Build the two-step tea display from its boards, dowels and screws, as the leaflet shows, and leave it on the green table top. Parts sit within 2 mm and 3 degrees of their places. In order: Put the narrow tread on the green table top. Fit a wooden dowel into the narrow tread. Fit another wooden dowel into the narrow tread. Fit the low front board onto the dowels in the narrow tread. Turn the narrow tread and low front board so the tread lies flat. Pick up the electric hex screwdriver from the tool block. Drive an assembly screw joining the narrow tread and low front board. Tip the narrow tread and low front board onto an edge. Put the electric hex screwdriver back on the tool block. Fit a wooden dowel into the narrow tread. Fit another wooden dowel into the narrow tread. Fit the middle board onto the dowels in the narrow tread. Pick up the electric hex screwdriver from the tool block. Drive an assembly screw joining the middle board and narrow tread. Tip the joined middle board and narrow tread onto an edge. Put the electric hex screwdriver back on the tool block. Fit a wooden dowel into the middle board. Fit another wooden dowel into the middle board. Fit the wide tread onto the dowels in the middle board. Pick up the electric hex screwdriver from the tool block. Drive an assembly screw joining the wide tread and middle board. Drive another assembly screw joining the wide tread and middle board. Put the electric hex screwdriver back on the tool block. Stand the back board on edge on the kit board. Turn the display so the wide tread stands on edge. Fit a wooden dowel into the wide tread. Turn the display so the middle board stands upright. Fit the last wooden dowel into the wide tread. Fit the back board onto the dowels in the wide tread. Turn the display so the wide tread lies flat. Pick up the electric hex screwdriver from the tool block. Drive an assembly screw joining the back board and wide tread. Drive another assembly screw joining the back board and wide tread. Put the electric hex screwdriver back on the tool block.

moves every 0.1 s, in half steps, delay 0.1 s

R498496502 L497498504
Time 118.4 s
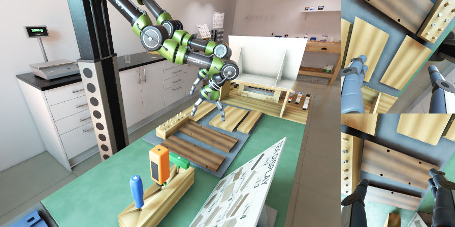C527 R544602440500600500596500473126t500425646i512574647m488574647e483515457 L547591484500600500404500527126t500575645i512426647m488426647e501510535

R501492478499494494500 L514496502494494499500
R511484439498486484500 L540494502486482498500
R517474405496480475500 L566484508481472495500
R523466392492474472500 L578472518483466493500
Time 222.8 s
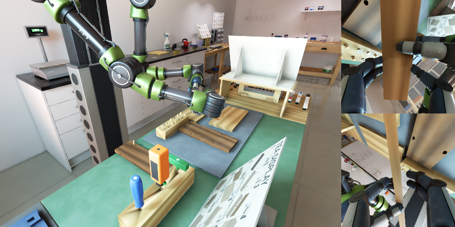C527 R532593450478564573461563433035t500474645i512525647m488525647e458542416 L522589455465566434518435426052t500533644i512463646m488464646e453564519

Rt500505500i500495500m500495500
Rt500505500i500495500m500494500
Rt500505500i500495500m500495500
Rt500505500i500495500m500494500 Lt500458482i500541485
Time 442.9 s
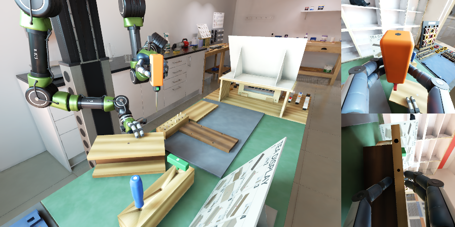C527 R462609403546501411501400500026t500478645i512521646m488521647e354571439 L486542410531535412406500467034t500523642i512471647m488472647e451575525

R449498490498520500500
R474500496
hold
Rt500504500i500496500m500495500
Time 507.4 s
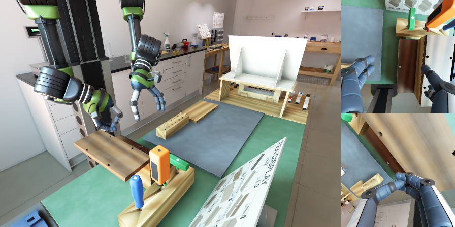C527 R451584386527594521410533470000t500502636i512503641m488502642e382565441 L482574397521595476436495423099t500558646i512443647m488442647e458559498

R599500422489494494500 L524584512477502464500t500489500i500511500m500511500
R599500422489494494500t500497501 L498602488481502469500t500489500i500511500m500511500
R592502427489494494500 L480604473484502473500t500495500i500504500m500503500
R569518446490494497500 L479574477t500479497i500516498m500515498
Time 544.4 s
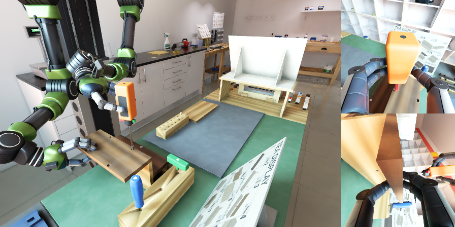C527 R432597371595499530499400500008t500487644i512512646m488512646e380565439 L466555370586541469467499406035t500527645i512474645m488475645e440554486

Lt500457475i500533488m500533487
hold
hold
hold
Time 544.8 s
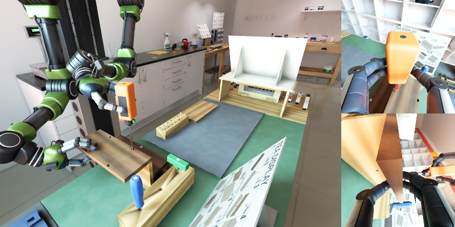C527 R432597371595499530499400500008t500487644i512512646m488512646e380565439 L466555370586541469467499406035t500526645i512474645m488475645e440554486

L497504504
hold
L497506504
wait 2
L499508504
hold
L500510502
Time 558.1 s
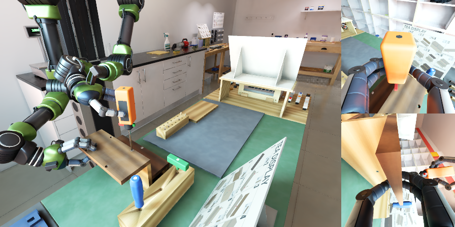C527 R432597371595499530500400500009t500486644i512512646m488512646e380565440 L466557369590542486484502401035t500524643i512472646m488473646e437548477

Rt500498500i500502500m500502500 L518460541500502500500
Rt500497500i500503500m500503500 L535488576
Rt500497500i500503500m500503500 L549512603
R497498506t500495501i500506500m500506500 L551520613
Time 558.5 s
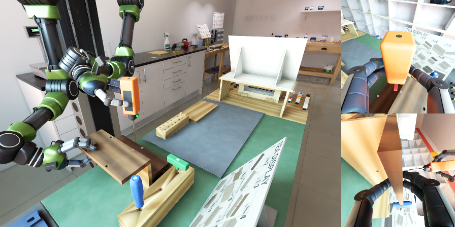C527 R432597371595500530500400500016t500483644i512516647m488516646e380565440 L471553379590542485483502402035t500524643i512472646m488473646e440554486

R481498519500502500500m500505500 L553524617498500498500
R460500534500506500500 L553526617
R447500544500508500500t500498500 L553526617
R447500544500508500500t500504500i500496500m500496500 L553526617500500500500t500460477i500537484
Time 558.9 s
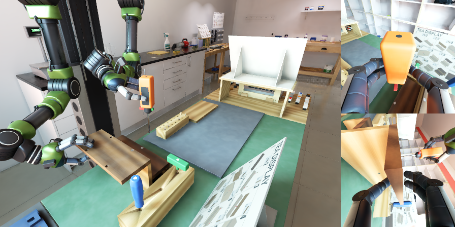C527 R426598375596500527500400500025t500479645i512521647m488521646e381565445 L481558400590541484482501402035t500524643i512472646m488473646e445562507

R463498533i500495500 L553528617500500500500
Ri500495500m500496500 L555528616
Rt500505500i500495500m500496500 L555528616498500498500
Rt500505500i500495500m500496500 L553528613
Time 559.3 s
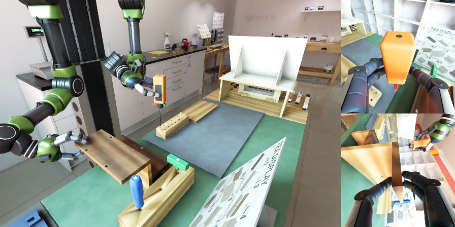C527 R422598379597500525500400500016t500483645i512516647m488517646e381565449 L489563418589542483481501402035t500524643i512472646m488473646e448565524

Rt500505500i500495500m500496500 L551528615
Rt500507497i500494497m500495498 L551526617
Rt500523487i500481491m500482492 L553526617
Rt500536475i500470483m500471484 L553526617498500498500
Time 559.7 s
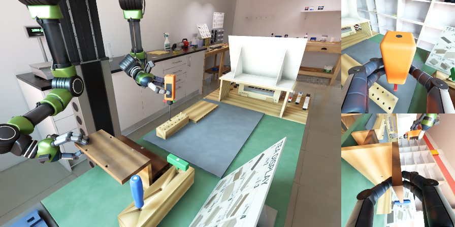C527 R422598379597500526500400499011t500486645i512514647m488514646e381565449 L499568438589541483481500402035t500524643i512472646m488473646e448564547

Rt500538471i500466480m500468481 L551526615t500461478
Rm500467481 L548524609
L531516576
Rt500537473 L514506539
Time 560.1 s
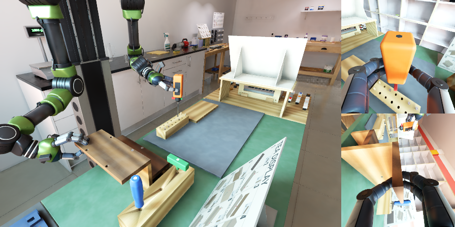C527 R422598379597500526500400499008t500488644i512513646m488513646e381565449 L509573458590541482481499402035t500524643i512472646m488473646e439557567

Rm500468482 L502500510500500500500
hold
hold
L498498502
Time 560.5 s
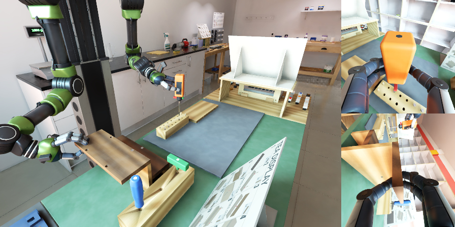C527 R422598379597499526500400499008t500488644i512513646m488513646e381565449 L510574461590541482481499402035t500524643i512472646m488473646e435555570

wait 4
L498500500t500461479m500537483
hold
L498500500
hold
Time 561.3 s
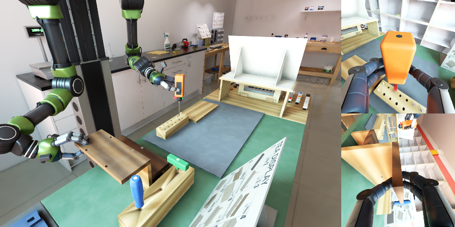C527 R422598379597499526500400499008t500488644i512513646m488513646e381565449 L510574460590541482481499402035t500524643i512472646m488473646e435555569

hold
L496512499504500499500
L496526497509500497500
L496528497
L496518499
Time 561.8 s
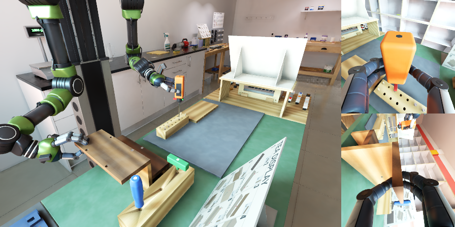C527 R422598379597499526500400499008t500488644i512513646m488513646e381565449 L510577460590540483481503402035t500524643i512472646m488473646e437556569

L496510501
L496508501
L497510504
L497512504
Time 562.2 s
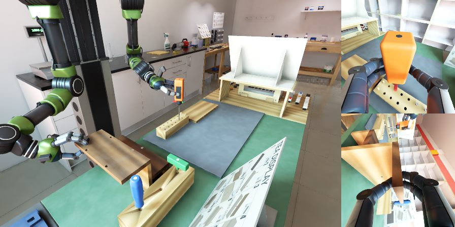C527 R422598379597499526500400499008t500488644i512513646m488513646e381565449 L509579460590540483481503402035t500524643i512472646m488473646e437556569

Lt500461480i500538483
hold
hold
hold
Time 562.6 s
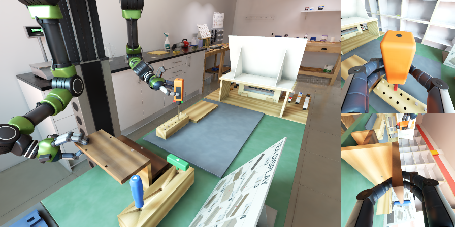C527 R422598379597499526499400499008t500488644i512513646m488513646e381565449 L509579460590539483481503402035t500524643i512472646m488473646e437556569

hold
hold
hold
hold
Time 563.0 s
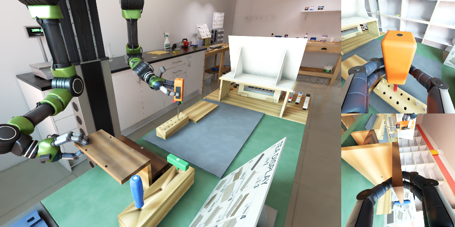C527 R422598379597499526499400499008t500488644i512513646m488513646e381565449 L509579460590539483481503402035t500524643i512472646m488473646e437556569

hold
hold
hold
Lt500462481m500538482
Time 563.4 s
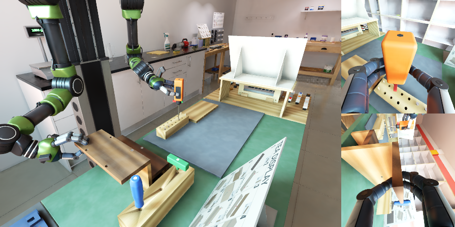C527 R422598379597499526499400499008t500488644i512513646m488513646e381565449 L509579460590539484481504402035t500524643i512472646m488473646e437556569

hold
hold
hold
hold
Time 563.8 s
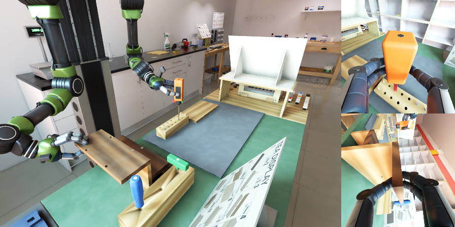C527 R422598379597499526499400499008t500488644i512513646m488513646e381565449 L509579460591539484481504402035t500525643i512473646m488473646e437556569

L501512504
hold
hold
hold
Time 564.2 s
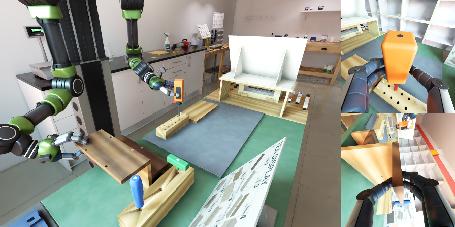C527 R422598379597499526500400499008t500488644i512513646m488513646e381565449 L509580460590540484481504402035t500525643i512473646m488473646e437556569

L498506502
L498506500
hold
hold
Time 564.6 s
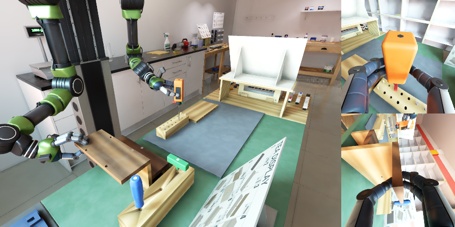C527 R422598379597499526500400499008t500488644i512513646m488513646e381565449 L509580460590540484481503402035t500525643i512473646m488473646e437556569

hold
Rt500536474i500466480m500467481
hold
hold
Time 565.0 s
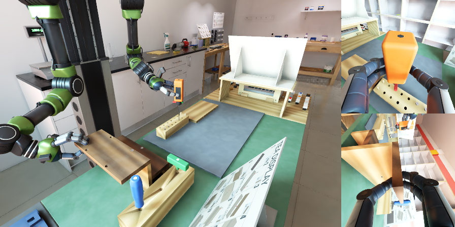C527 R422598379597499526499400499008t500488644i512513646m488513646e381565449 L509580460590540484481504402035t500525643i512473646m488473646e437556569

hold
hold
hold
hold
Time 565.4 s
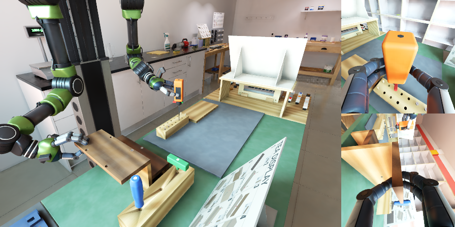C527 R422598379597499526499400499008t500488644i512513646m488513645e381565449 L509580460590540484481504402035t500525644i512473646m488473646e437556569

hold
hold
hold
hold
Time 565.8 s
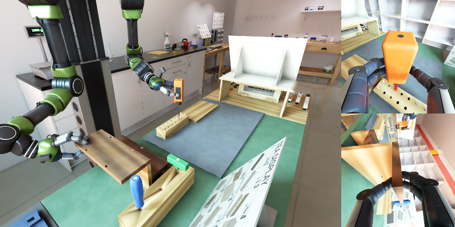C527 R422598379597499526500400499008t500488644i512513646m488513645e381565449 L509580460590540484481504402035t500525644i512473646m488473646e437556569

hold
L502498502
L501488504
L502468502
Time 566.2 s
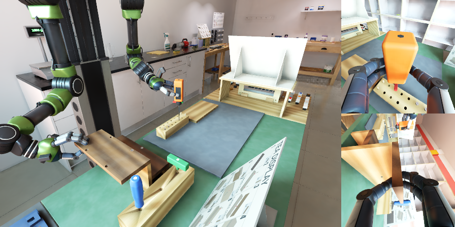C527 R422598379597499526499400499008t500488644i512513646m488513645e381565449 L509580460590540484481504402035t500525644i512473646m488473646e437556569

L502450502500500500500
L500438502
L496436499
L480432483500504500500
